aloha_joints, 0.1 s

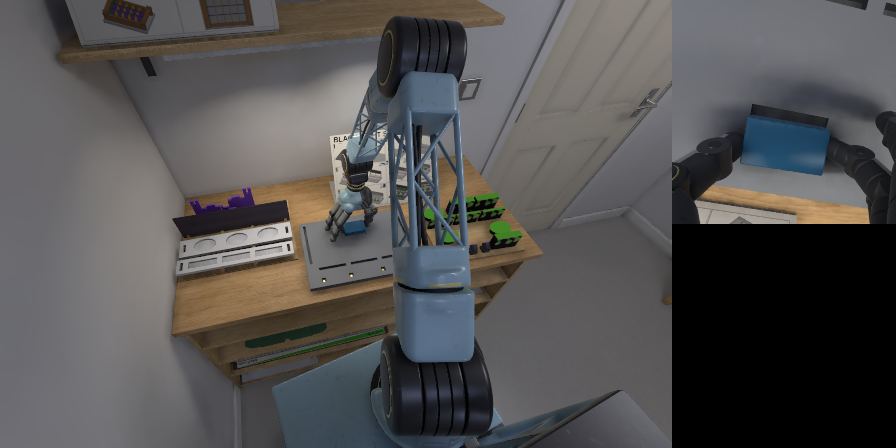R joints 22 48 8 105 -12 34 -94, 653 -169 907, -11 3 -99, 4 100 2, 73, tips 0 -48 175, 30 95 176, 0 48 177, -30 95 176. Torso joints 632. Base. Camera 11 174 1779, 59 -25 -77, -38 -92 0
[0.386, 0.846, 0.144, 1.832, -0.203, 0.593, -1.644, 0.48, 0.000, -0.048, 0.175, 0.030, 0.095, 0.176, 0.000, 0.048, 0.177, -0.030, 0.095, 0.176, 0.632, 0.000, 0.000, 0.000]

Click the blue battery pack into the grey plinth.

[0.384, 0.843, 0.143, 1.833, -0.204, 0.599, -1.642, 0.38, 0.000, -0.010, 0.164, 0.030, 0.095, 0.176, 0.000, -0.011, 0.156, -0.030, 0.095, 0.176, 0.632, 0.000, 0.000, 0.000]
